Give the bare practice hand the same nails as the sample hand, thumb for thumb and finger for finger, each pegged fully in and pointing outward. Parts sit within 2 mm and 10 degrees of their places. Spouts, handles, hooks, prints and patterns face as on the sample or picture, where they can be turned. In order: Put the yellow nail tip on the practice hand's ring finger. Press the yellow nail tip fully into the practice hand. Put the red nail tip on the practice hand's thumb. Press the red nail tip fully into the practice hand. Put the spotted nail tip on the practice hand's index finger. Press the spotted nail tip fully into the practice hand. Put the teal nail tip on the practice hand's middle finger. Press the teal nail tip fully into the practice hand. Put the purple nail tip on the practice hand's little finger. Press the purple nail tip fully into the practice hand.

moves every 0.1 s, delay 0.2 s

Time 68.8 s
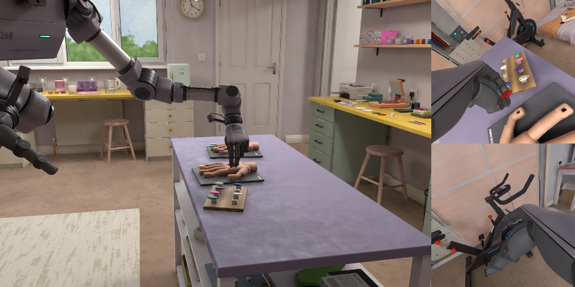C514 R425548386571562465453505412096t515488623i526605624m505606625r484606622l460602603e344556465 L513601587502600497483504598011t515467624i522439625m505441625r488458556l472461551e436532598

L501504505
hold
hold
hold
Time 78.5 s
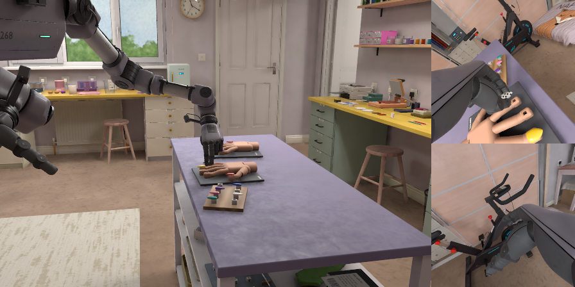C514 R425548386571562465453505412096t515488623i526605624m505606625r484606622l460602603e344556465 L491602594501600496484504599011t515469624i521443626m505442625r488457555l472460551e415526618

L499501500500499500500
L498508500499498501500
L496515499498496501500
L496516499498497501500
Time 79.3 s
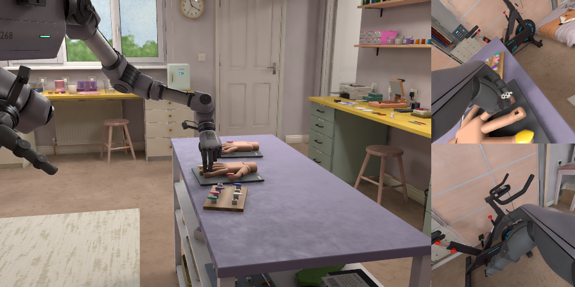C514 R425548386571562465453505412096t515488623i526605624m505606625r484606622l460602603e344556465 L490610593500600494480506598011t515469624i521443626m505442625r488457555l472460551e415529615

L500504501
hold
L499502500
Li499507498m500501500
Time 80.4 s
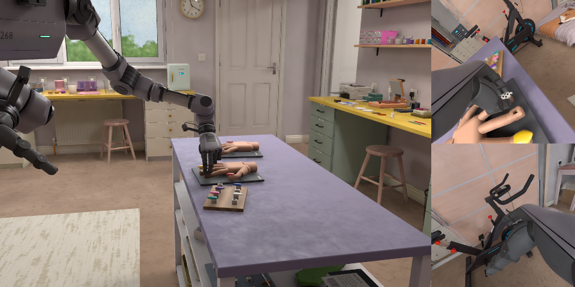C514 R425548386571562465453505412096t515488623i526605624m505606625r484606622l460602603e344556465 L490610594500600494480506598014t515470624i521442626m505442625r488457555l472460551e415530614

L501490500t500503500i500497500m500497500
L501493500i500496500m500496500r500501501l500500501
Lt500501500i501494500r500502505l500501504
Lt500498500i500496500m500498500r500501506
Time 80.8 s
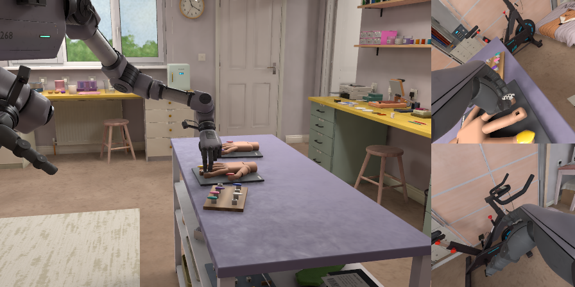C514 R425548386571562465453505412096t515488623i526605624m505606625r484606622l460602603e344556465 L490607594500600494480506598019t514473625i522439626m505438625r488457555l472460551e414528616

Lr500501505l500501504
Lt500496500i500503500m500501501r500502507l500502506
L500498502503499501500t500494500i499506500m500504501
L501497503506498501500t500494500i499506500m500505500
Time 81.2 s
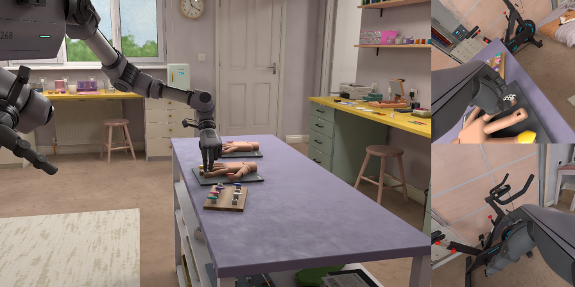C514 R425548386571562465453505412096t515488623i526605624m505606625r484606622l460602603e344556465 L490607594500600494480506598020t515471625i522435626m505437625r488458561l473461555e414528617

Lt500494500i499507500m500506500
L501500501501499501500t500495500i499507500m500506500
L501501500500500502500t500495500i499507500m500506500
Lt500495499m500506499
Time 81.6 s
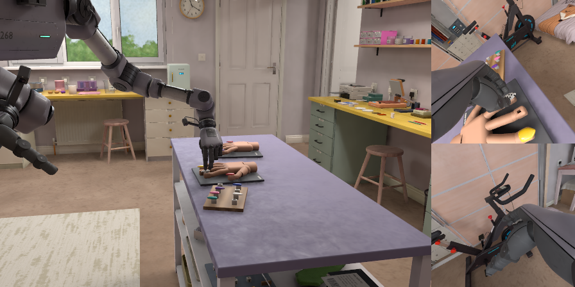C514 R425548386571562465453505412096t515488623i526605624m505606625r484606622l460602603e344556465 L490606595499600499478500598007t515465625i521443626m505442626r489460566l473463560e414528617

L500502500t500495500i500503499
L499504501t501494498i500505498m500503498
L499506500t502482493i499510496m500508496r500499498l500500498
L498509500t503478490i499513495m500510495r500500497l500500497
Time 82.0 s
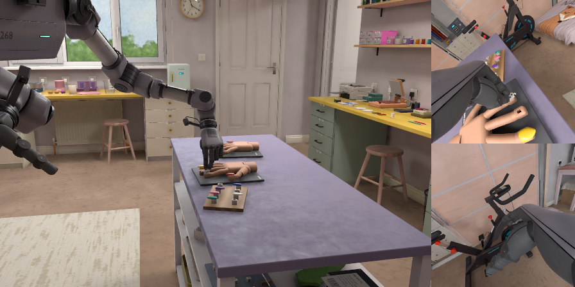C514 R425548386571562465453505412096t515488623i526605624m505606625r484606622l460602603e344556465 L490607595497600499478500598000t515459625i521448626m505449625r489460566l473463560e415528616

L496512501500500501500t502488495i499508497m500505498r500500497
L495514503t502488495i499510496r500500497l500500497
L493515503500500502500t504473486i499518492m500510494r500500497
L492516503500500503500t507462477i498520489m500516490r500500497l500500498
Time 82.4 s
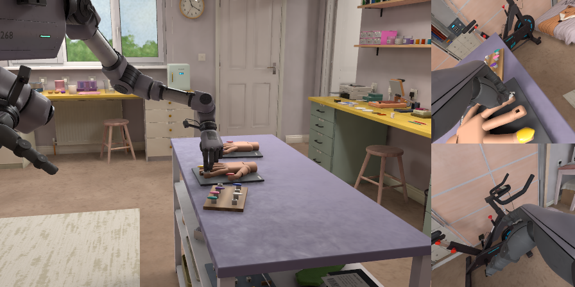C514 R426548386571562465453505412096t515488623i526605624m505606625r484606622l460602603e344556465 L490609594497600499478501598000t514458624i521449626m505452623r489460563l473463557e415530614

Lt507463478r500500497l500500498
Lr500499497l500499498
Lm500514491r500499497l500499498
Ll500499498
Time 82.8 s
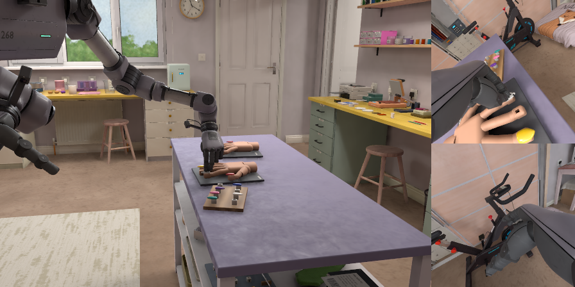C514 R426548386571562465453505412096t515488623i526605624m505606625r484606622l460602603e344556465 L490609594495600497478502598000t514456623i521451625m505454623r489460559l473463554e416530613

L492515503t507466479m500513491
L495507502t504478487i499510494m500505495r500500501l500500501
L498498499502500500500t501502498i501492500m500488501r500501505l500501505
L499491490503502495500t500521501i502482501m500479503r500500507l500501507
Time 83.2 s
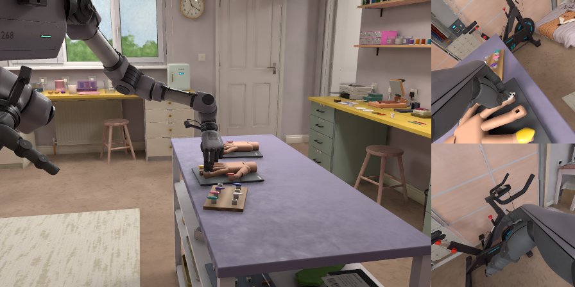C514 R426548386571562465453505412096t515488623i526605624m505606625r484606622l460602603e344556465 L490609595495600497478502598000t514455622i521449625m505453623r488459557l473461552e416530614

L502485477504504488500t500524502i502483501r500500507l500501505
L501486463504507483500t500520502i501486501m500485502r500500505l500500503
L500490451503509481500t500508501
L501494445501510481500m500497500
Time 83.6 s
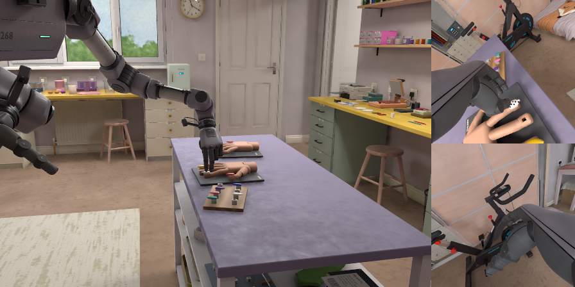C514 R425548386571562465453505412096t515488623i526605624m505606625r484606622l460602603e344556465 L491604584513599503485499599031t515477623i522430626m505431626r489460566l473463559e410529617

L502496444500510484500
L503499445498510490500
L505501446497510496500m500501500
L506503447498510503500t501499501i500501500
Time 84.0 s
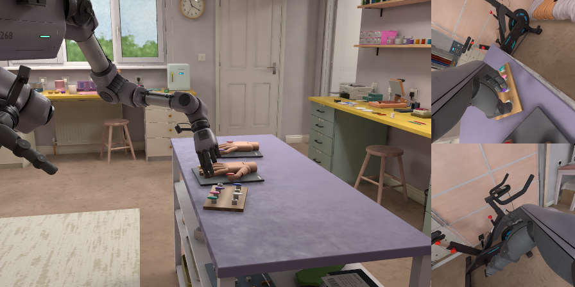C514 R425548386571562465452505412096t515488623i526605624m505606625r484606622l460602603e344556465 L493602560532595499500501600033t514477624i523429626m505429626r489460566l473462559e404540606

L507505449499510510500
L507507455500508515500i500501499
L506507463501506518500
L504507477502504517500
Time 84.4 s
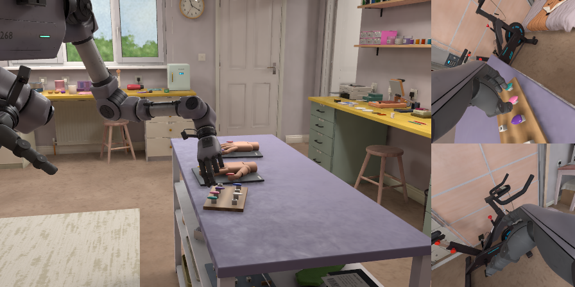C514 R425548386570562465452505412096t515488623i526605624m505606625r484606622l460602603e344556465 L496604541520598494511503599032t515476625i523430626m505430625r489460566l473462559e414550582

L503505487503503515500
L502503494502502509500
hold
hold
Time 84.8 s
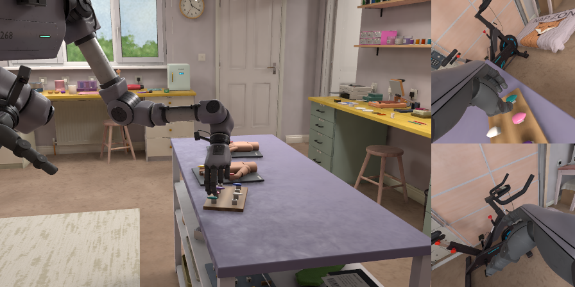C514 R426548386571562465452505412096t515488623i526605624m505606625r484606622l460602603e344556465 L497606534500600496516504599031t515476625i523430625m505430625r489460566l473462559e425549569

hold
hold
L499507501t500495500i500502501m500504500
L499514501t500494500i500504501m500505500
L499515500t500494500i500505500m500505500
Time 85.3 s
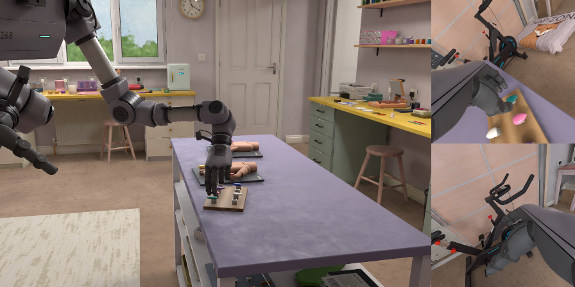C514 R425548386571562465453505412096t515488623i526605624m505606625r484606622l460602603e344556465 L497607534500600496516504599031t515476625i523430625m505430625r489460566l473462559e425549569

L501511500t500494500i499507500m500506500
L501507500t500495500i499507500m500505500
L500503500t500494500i499506500m500506500
Lt500499499i499507499m500506499
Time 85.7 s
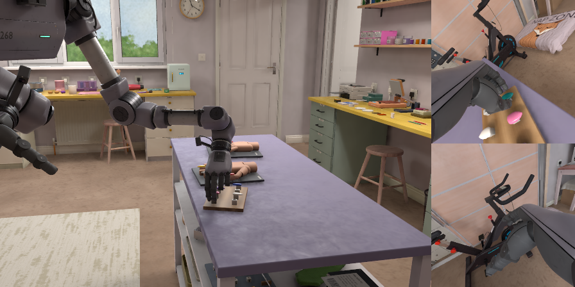C514 R425548386571562465453505412096t515488623i526605624m505606625r484606622l460602603e344556465 L496612535499600496516504599017t515469625i522436626m505437626r489460566l473462559e426549568

Lt500498499i500504499m500501499
Lt500493498i500504499m500502499r500500499
Lt501487497i500504499m500502499r500500497l500500497
Lm500503499
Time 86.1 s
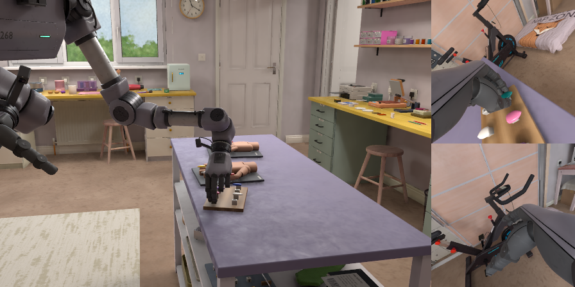C514 R425548386571562465453505412096t515488623i526605624m505606625r484606622l460602603e344556465 L496613535500600496516504599013t515468625i521441626m505440625r489460566l473462559e426549568

Lt501489497i500505498m500504498r500500497
Lr500500497l500500498
L500496500t501491497l500500498
L500492500r500500497l500500498
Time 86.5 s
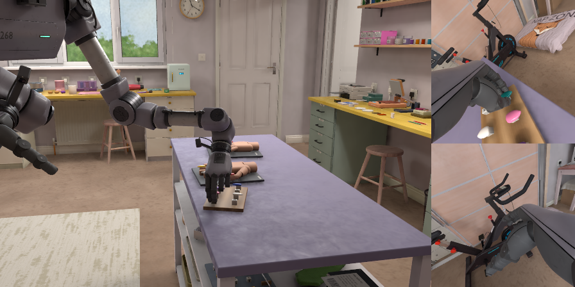C514 R425548386571562465453505412096t515488623i526605624m505606625r484606622l460602603e344556465 L496613535500600496516504599011t515466625i522440626m505440625r489460562l473462556e426549568

L500489500
L500488501500499500500r500499497l500499498
L499486507500498500500
L498485515500497500500
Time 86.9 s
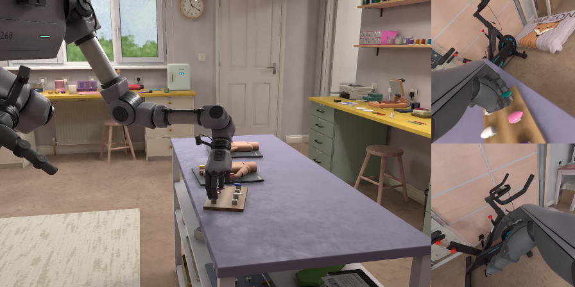C514 R425548386571562465453505412096t515488623i526605624m505606625r484606622l460602603e344556465 L496609535500600497516503599011t515466624i522441626m505440625r489460560l473462554e425549569

L497484527500495500500r500499498l500499498
L495485539500494501500
L494487548500493501500
L494490553499492500500
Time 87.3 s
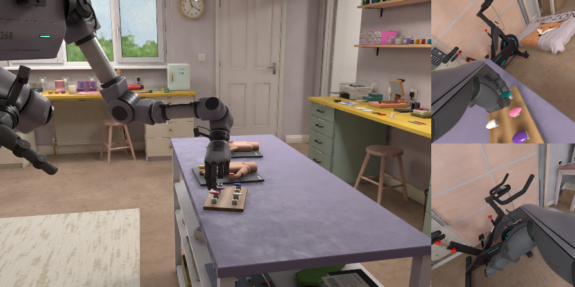C514 R425548386571562465453505412096t515488623i526605624m505606625r484606622l460602603e344556465 L495603543500600497510503599011t515466624i522441626m505440625r488458557l473461552e421548582

L493493554499491500500
L493495556500492500500
L493498556500492500500
L493500556500491500500
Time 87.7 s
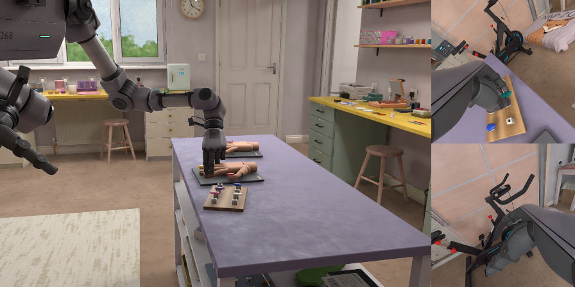C514 R425548386571562466453505412096t515488623i526605624m505606625r484606622l460602603e344556465 L491599568500600497497503600011t515466624i522441626m505440625r488458556l472461551e416537606

L493503554500491500500
L494505554500492500500
L495507546500493500500
L496507535500495500500
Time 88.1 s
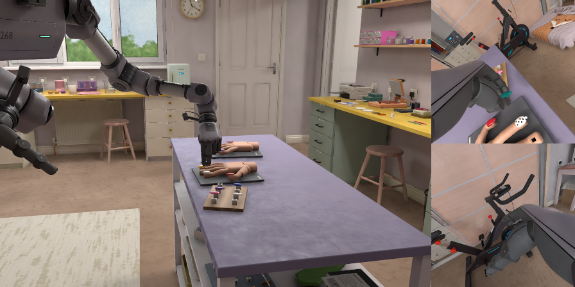C514 R425548386571562466453505412096t515488623i526605624m505606625r484606622l460602603e344556465 L489599589500600497486503599011t515466624i522441626m505440625r488458556l472461551e412523622

L496507523500497500500
L498506514500498500500
hold
L500501501
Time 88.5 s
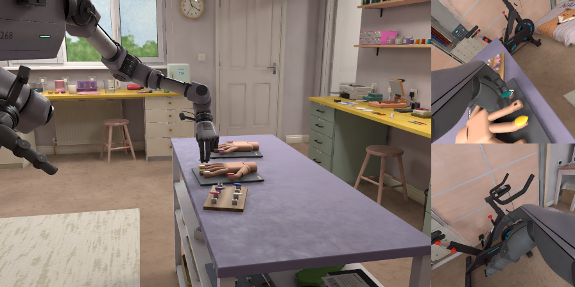C514 R425548386571562465453505412096t515488623i526605624m505606625r484606622l460602603e344556465 L487602602501600496479504598011t515466624i522441626m505440625r488458556l472461551e412519624

hold
hold
L498508500501500499500
L495516500501500498500
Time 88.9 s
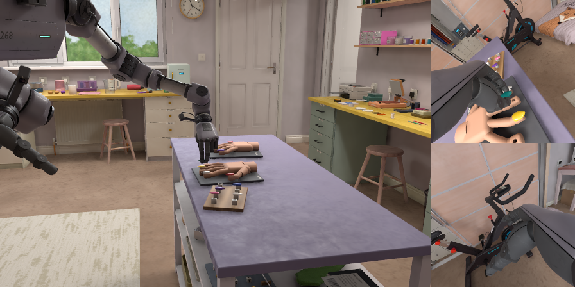C514 R425548386571562465453505412096t515488623i526605624m505606625r484606622l460602603e344556465 L486602603501600496478504598011t515466624i522441626m505440625r488458556l472461551e412519624

L495518499t502490497r500499499l500499499
L498513500
L500508500501500500500
L499506500
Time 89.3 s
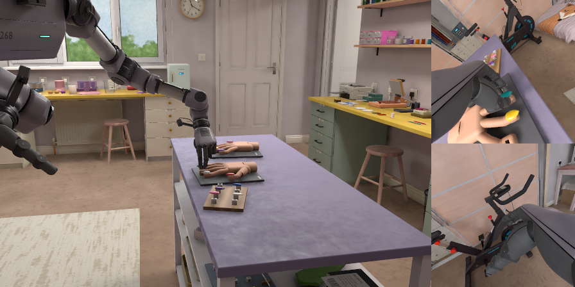C514 R425548386571562465453505412096t515488623i526605624m505606625r484606622l460602603e344556465 L485609603503600497478503598011t516466624i522440626m505440625r488457556l472460551e411523622

L499505500
L500504500
hold
L499503500
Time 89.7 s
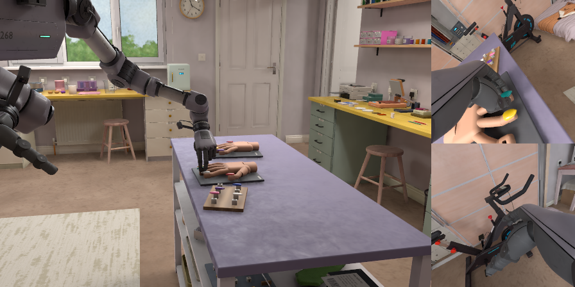C514 R425548386571562465453505412096t515488623i526605624m505606625r484606622l460602603e344556465 L485611603502600498478502598011t516466624i522440626m505440625r488457555l472460550e411525620

L499502500
hold
Lt501493498m500503499
L500501500t500498500i500502500m500501500
